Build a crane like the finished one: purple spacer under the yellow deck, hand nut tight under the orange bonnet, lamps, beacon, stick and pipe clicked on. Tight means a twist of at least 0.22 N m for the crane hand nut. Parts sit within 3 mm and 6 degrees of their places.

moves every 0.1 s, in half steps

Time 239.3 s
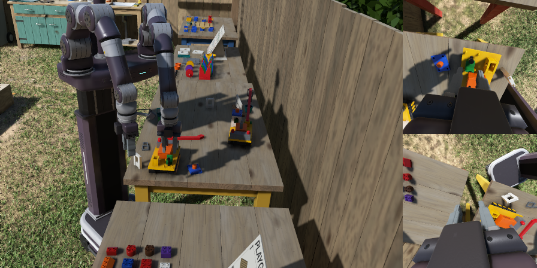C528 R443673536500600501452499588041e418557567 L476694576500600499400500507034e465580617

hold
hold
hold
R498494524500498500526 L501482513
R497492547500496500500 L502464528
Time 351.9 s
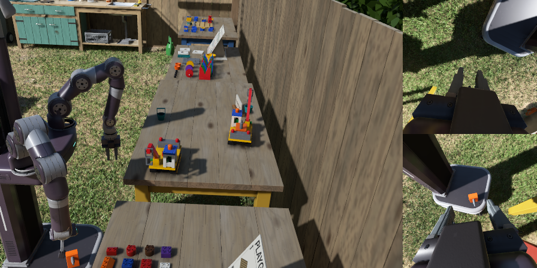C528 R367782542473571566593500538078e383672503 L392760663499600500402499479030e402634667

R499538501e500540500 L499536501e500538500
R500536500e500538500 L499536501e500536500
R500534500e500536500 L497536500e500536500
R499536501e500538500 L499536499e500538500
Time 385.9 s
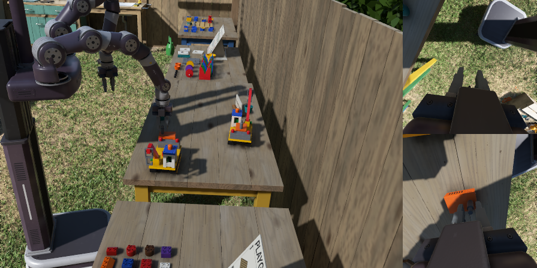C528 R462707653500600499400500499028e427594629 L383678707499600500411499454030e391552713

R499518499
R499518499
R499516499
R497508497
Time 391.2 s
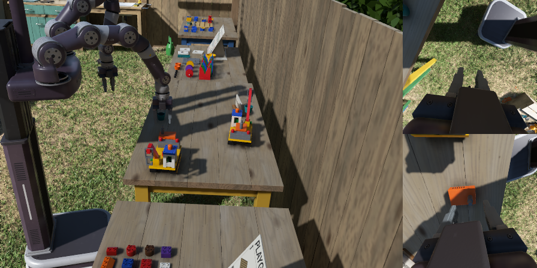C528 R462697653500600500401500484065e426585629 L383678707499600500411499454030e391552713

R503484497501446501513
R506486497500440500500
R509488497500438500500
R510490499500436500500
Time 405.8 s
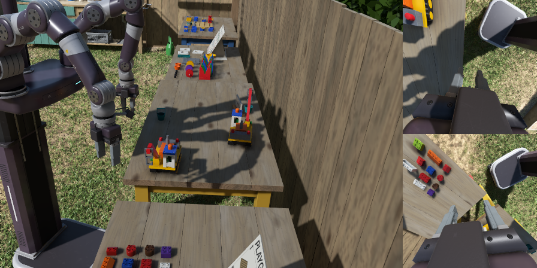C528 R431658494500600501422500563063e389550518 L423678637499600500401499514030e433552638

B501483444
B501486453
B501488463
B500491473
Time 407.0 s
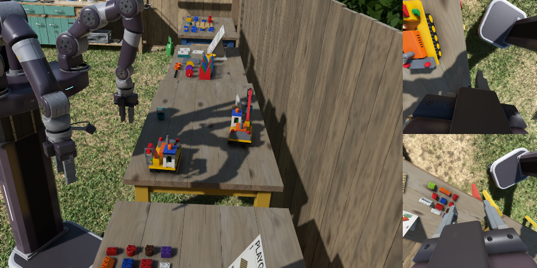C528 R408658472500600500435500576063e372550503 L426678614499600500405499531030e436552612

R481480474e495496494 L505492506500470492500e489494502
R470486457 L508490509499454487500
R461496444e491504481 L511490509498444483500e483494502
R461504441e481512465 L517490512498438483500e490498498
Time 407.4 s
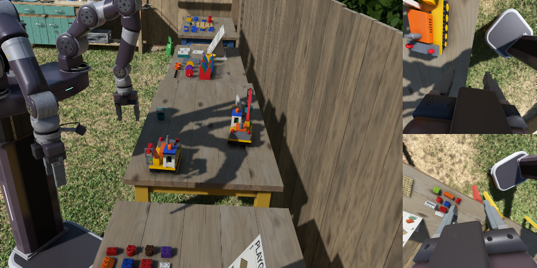C528 R403655463500600500435500576063e368549498 L428677615509600500400509499068e433551614

R463512447e492510480 L522490515496436482500e493496504
R473518462 L523492519495436480500
R481520477 L523494522493436481500
R490512490 L523494525493436481500
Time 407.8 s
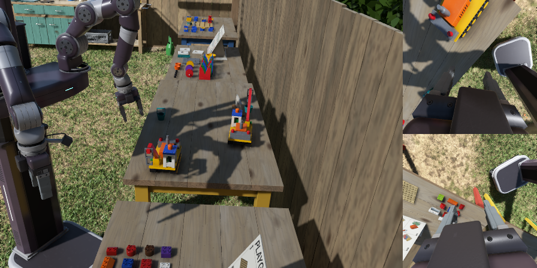C528 R397659454500600501435500576063e366553492 L433675619522598504415521452068e432551615

L523496528492436480500
L525496529491438479500
L525496529488438478500
L525498529488438478500
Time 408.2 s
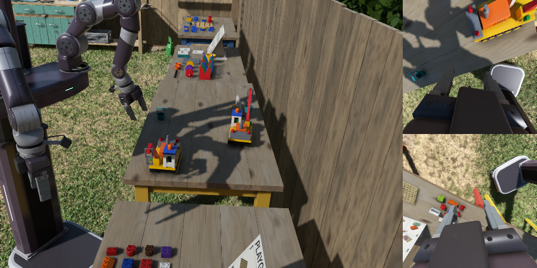C528 R397660454500600500435500576063e366553492 L439675625533594510452526416068e433553618

L525498532488438478500
L525498532487438477500
L523498533487438474500
L522498535487440474500
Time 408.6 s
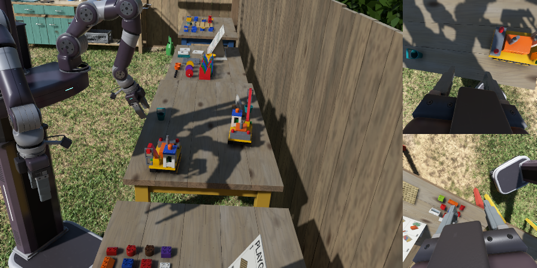C528 R397660454500600500435500576063e366553492 L445674632542589519501521402068e434556620

L520500536484440474500
L520500536482442473500
L519500537484442471500
L519500537484442471500
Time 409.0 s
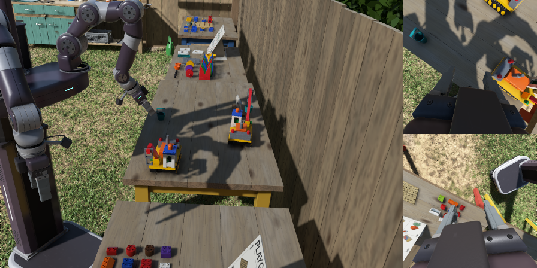C528 R397660454500600500435500576063e366553492 L450675640549582529547504412068e435560623

L519500537482442470500
L517500539483442467500
L513500540483444467500
L513500540481446465500
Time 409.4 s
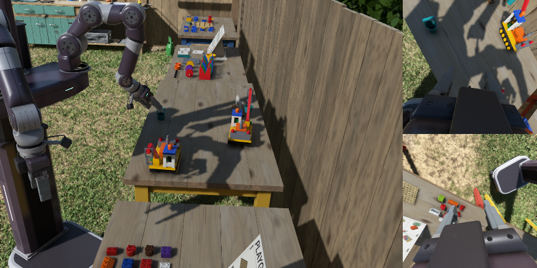C528 R397660454500600500435500576063e366553492 L454675648552575541578478441068e437564625

L513502540483446464500
L512502541484446463500
L510502540483446464500
L509504541483448461500
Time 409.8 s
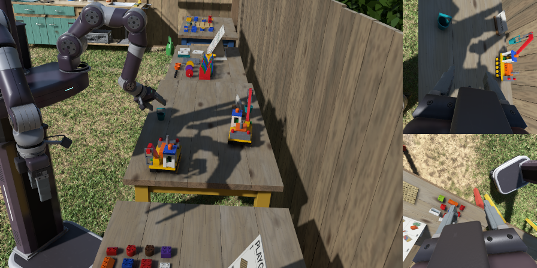C528 R397660454500600500435500576063e366553492 L457676657552567553584450481068e438570627

L507504543483450458500
L506504541483450458500
L504504543484450457500
L503504541484452457500
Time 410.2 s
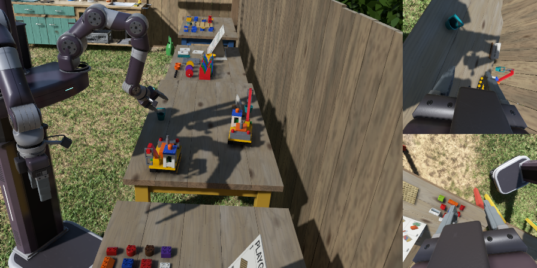C528 R397660454500600500435500576063e366553492 L459677667549558565563425519068e439576629

L502506542486452456500
L500506541487452454500
L500506541487452454500
L497508541487454454500
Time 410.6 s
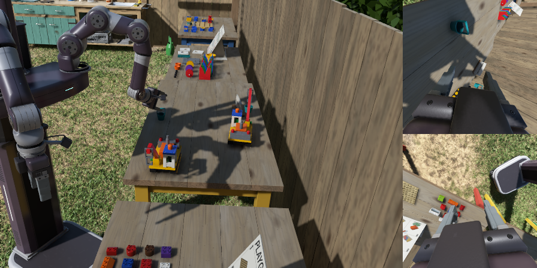C528 R397660454500600500435500576063e366553492 L460679676541550576523413545068e439582632

L496508539490454452500
L493510539490454452500
L493510539492456450500
L493510539494456450500
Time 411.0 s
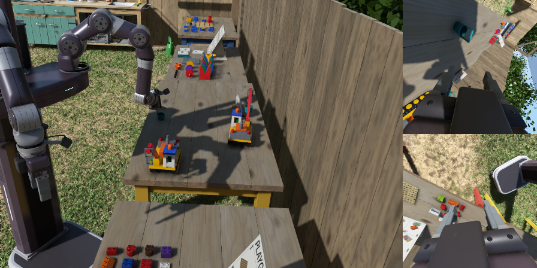C528 R397660454500600500435500576063e366553492 L459682685530543585473418551068e440588635

L492512538494458450500
L490514537496458449500
L490516537497458448500
L489518535499458446500
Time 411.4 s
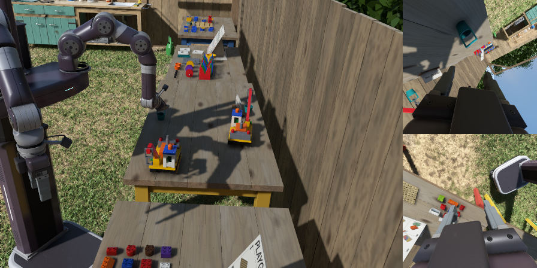C528 R397660454500600500435500576063e366553492 L458685693516536592429440537068e440596638

L486520532500458448500
L486524529503460448500
L489526527504462446500
L489528521504464449500
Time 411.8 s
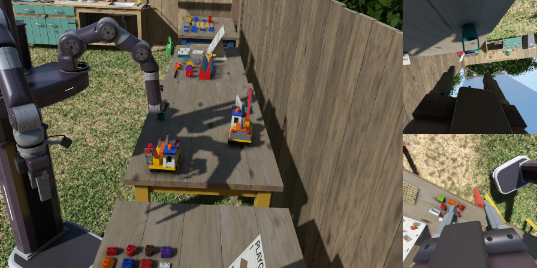C528 R397660454500600500435500576063e366553492 L456691700501531595404475509068e439606641

L490528518506468453500
L492528518505478468500
L494526517502488484500
L495514510500496494500
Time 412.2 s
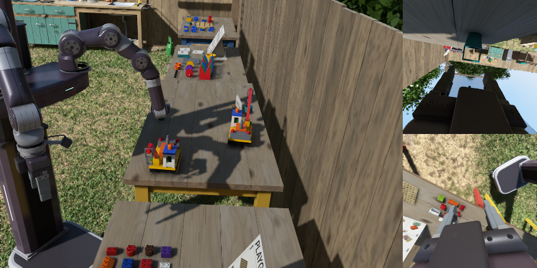C528 R397660454500600500435500576063e366553492 L454697704490529595400499490068e438616643

hold
hold
hold
hold
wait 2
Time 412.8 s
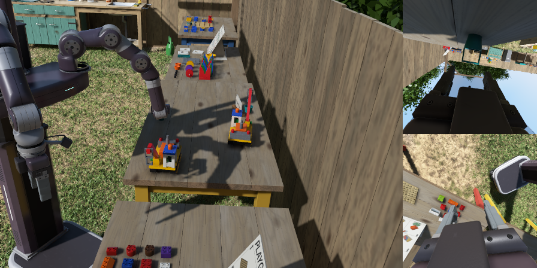C528 R397660454500600500435500576063e366553492 L454698705491529595400500490068e438616643

L498510513
L496524525499502499500
L495532530
L496536531
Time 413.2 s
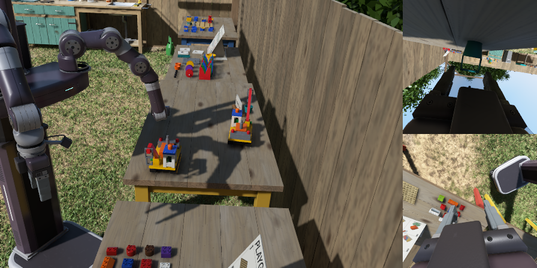C528 R397660454500600500435500576063e366553492 L454704710491529595400500491068e436621646

L496536528500502500500
L496534525
L495526518
L495518513
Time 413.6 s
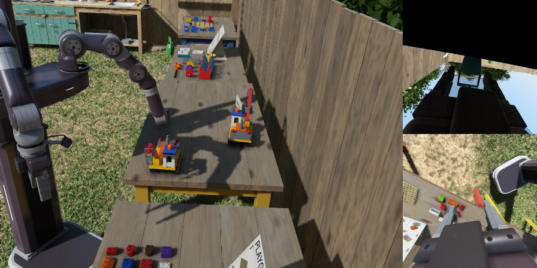C528 R397660454500600500435500576063e366553492 L453711715492529595400500491068e432630649

L498508507
L499502501
hold
L497498500500500500460
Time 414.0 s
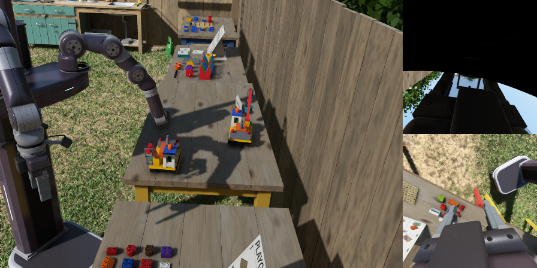C528 R397660454500600500435500576063e366553492 L453712716492529595400500492066e431632649

L497498500500500500460
L497498500500500500460
L497498500500500500490
L497498500500500500490
L499498499500500500490
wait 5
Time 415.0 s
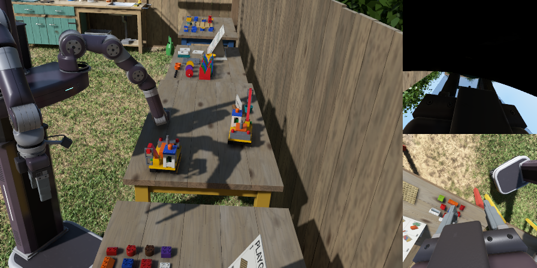C528 R397660454500600500435500576063e366553492 L453712715492529595400500492047e431632649

L499480501
L499460501
L497446500
L497436500
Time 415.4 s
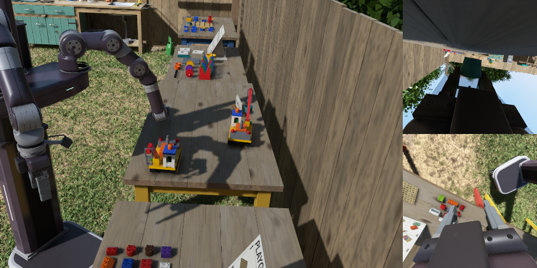C528 R397660454500600500435500576063e366553492 L453705716493530595400500492047e434624650

L497430500
L496428501
L497440503e513440505
L499456501
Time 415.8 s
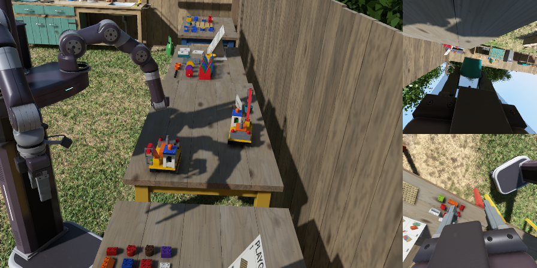C528 R397660454500600500435500576063e366553492 L453691716493530595400500492047e436609651

L499476501
L497490500
hold
hold
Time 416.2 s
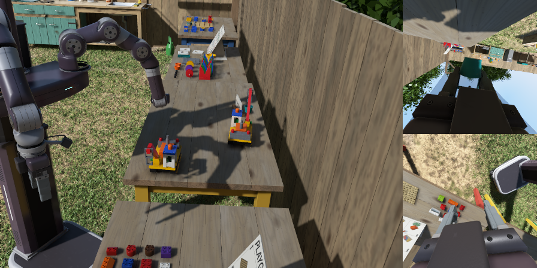C528 R397660454500600500435500576063e366553491 L453688716492529595400500492047e437606652

hold
L504500502496504504500
L517502506488516517500
L529506508481530532500
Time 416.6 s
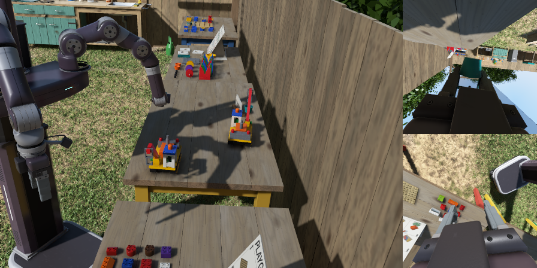C528 R397660454500600500435500576063e366553491 L456688717497534594400490500047e437604652

L539508507476540545500
Re499502499 L545506507474548554500e491464517
L544504506478554562500e488470517
Re500500500 L540500501485556563500e494472514
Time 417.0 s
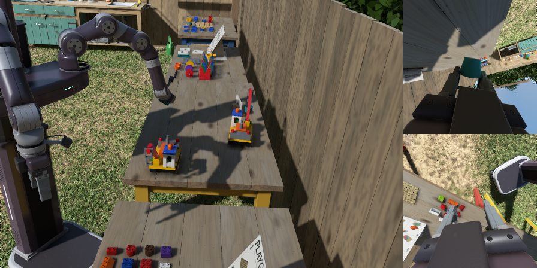C528 R397660454500600500435500576063e366553491 L466690718511551585421453539047e435597656

L534498501494556561500e495480510
L531496501500554555500
L526494498504548545500
L517494498506536533500
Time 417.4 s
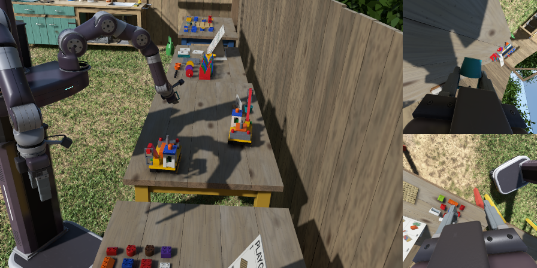C528 R397660454500600500435500576063e366553491 L473690718521557579464429561047e435594658

L510496499504520516500
L503498500501506504500
L497498500
L497496500500500500500
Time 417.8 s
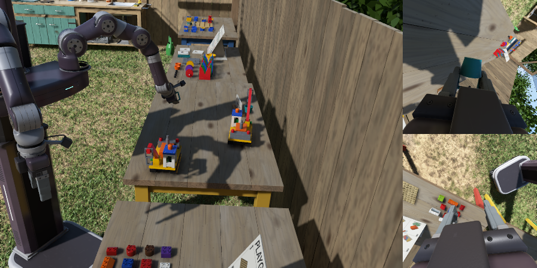C528 R397660454500600500435500576063e366553491 L474690718523558579471427562047e435594659

hold
L497498500500502500500
L503500497497512508500
L514502495492528521500
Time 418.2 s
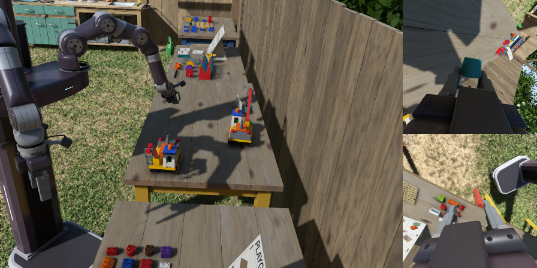C528 R397660454500600500435500576063e366553491 L475690717525560576479427565047e434593659

L521504494489546532500e485480517
L521504491490560542500e481480518
L520502489496568548500e485482517
L517500489503568550500
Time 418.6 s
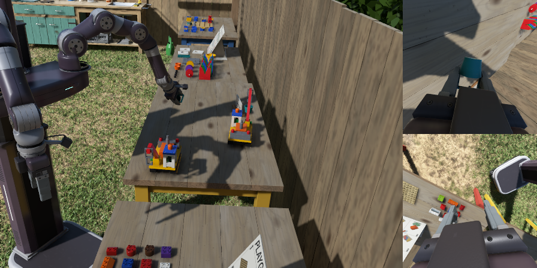C528 R397660454500600500435500576063e366553491 L480691716534573559534432565047e432589663

L512500489509568547500
L510498490513566543500
Re499500499 L507496490517564539500e498494504
L503496492519558532500e494498500
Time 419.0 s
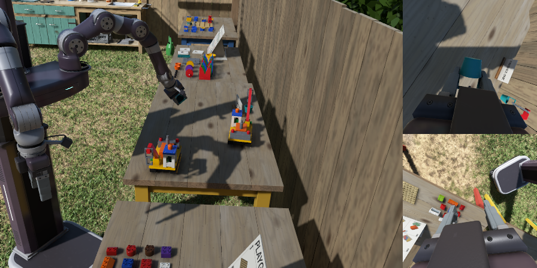C528 R397660454500600500435500576063e366553491 L482691713536578550579445529047e432586665

L503494494518546522500e496500501
L500496497510524510500
L499496499503508503500
hold
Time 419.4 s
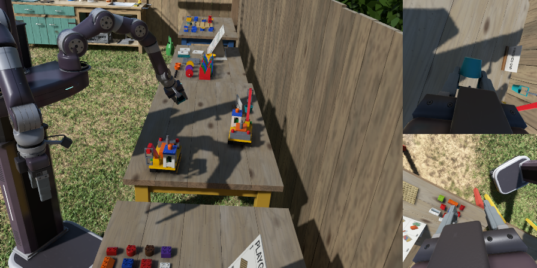C528 R397660454500600500435500576063e366553491 L483691713539578549586450511047e431586665

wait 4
L496496498
hold
hold
L499498499
hold
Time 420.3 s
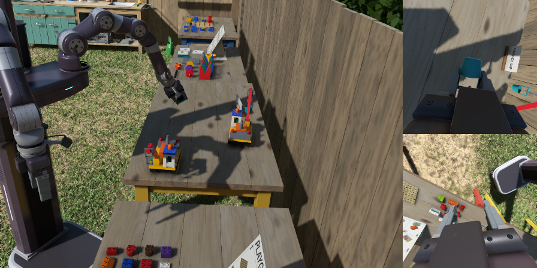C528 R397660454500600500435500576063e366553491 L483691713539578549586450512047e431586665

L499498499500502500500
L499498496498512507500
L499500493498532516500
Re500498500 L496502487498556524500e474502511
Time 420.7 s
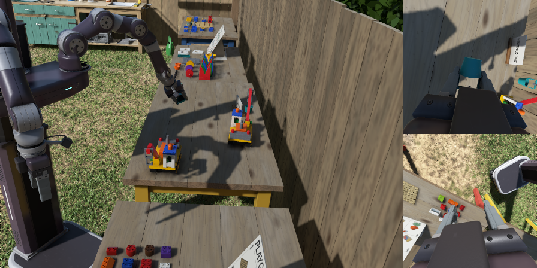C528 R397660454500600500435500576063e366553491 L483691711540582541591458496047e430585666

Re500500497 L492502486499570531500e470506509
L488500487502570534500e483500511
Re499502499 L483500488506572533500e498490518
Re499502499 L479498489515582533500e509480521
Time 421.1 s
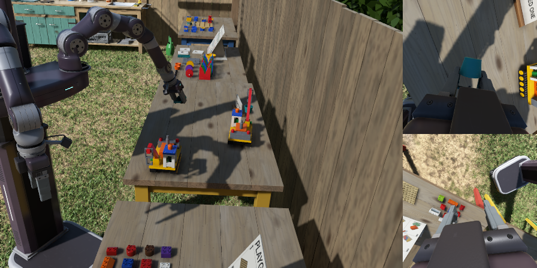C528 R397660454500600500435500576063e366553491 L481692709536591523582482445047e427585669

Re499502499 L473498489522590535500e508478517
L470496495525586529500e501484507
L475496496521566519500
L482496498514542509500
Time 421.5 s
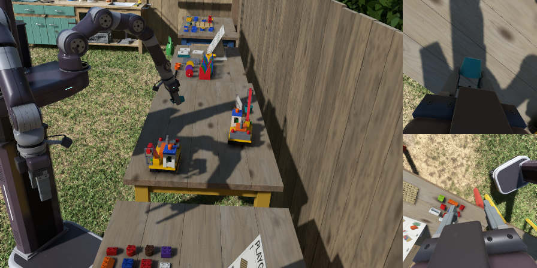C528 R397660454500600500435500576063e366553491 L476692707530593519540506409047e427582671

L489498500507520504500
hold
hold
hold
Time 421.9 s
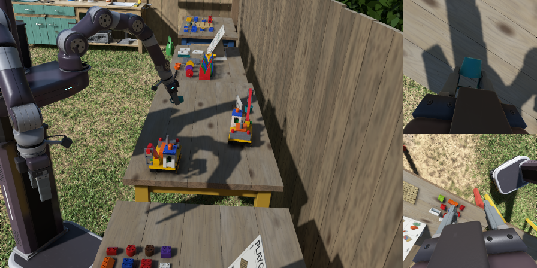C528 R397660454500600500435500576063e366553491 L475692708530593519535508407047e426582671

hold
L496496498500502500500
L494496497500506500500
L493498498500512503500
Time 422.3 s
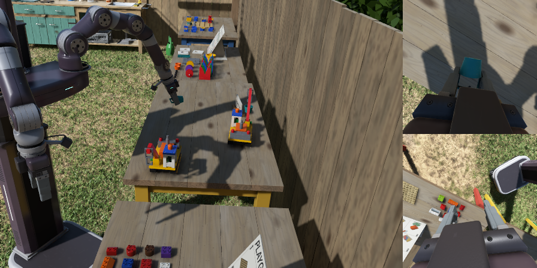C528 R397660454500600500435500576063e366553491 L475692707530594518532508406047e426581671

L489500497497522506500
L483500497495540510500e490506512
L470502495495564515500e491506522
L456502494495588521500e492508527
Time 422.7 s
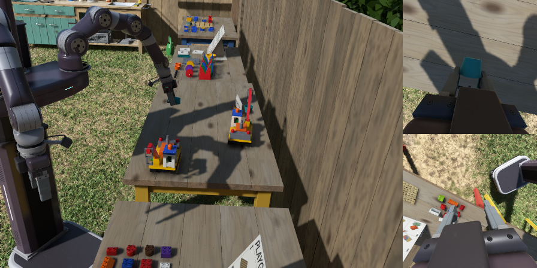C528 R397660454500600500435500576063e366553491 L470692706525597504493506400047e424583673

L443500498499608528500e494506522
L435498504506614530500e497504514
L436496508511604526500e497498506
L445494508512584519500e499490499
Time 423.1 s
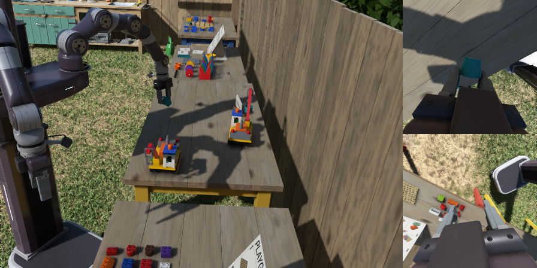C528 R397660454500600500435500576063e366553491 L458692708505600497423502436047e422583677

L460494507510558513500
L479496504507528507500
L493498501503508503500
hold
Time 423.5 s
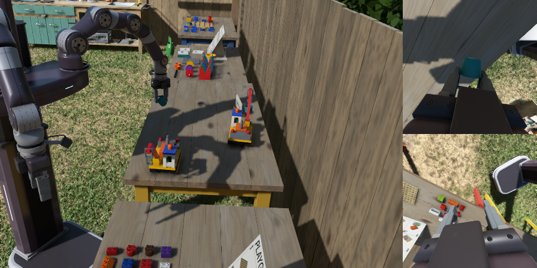C528 R397660454500600500435500576063e366553491 L454692708500600500412499453047e422582677

hold
hold
L499512499
L497528497
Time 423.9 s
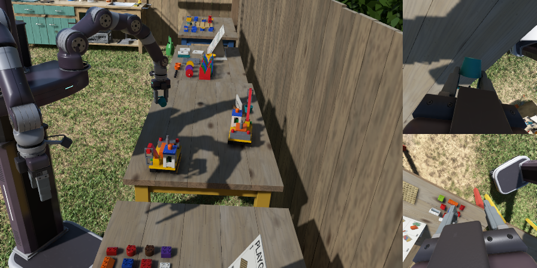C528 R397660454500600500435500576063e366553491 L454694708499600500412499453047e422583677

L497532500501500499500
L499526501
L497516500
hold
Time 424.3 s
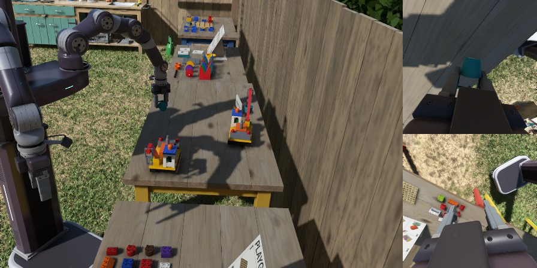C528 R397660454500600500435500576063e366553491 L454699708500600500412500453047e423588677

hold
hold
hold
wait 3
Re499500501 Le492510491
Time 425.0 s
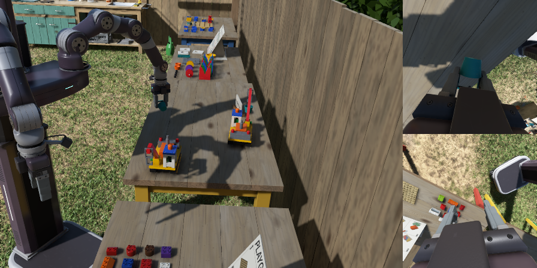C528 R397660454500600500435500576063e366553491 L454699708500600500412500453047e423588677

Re500504500 Le485518484
Re499502499 Le484520483
Re500498500 Le484522483
Re500500497 L499498499e484524483
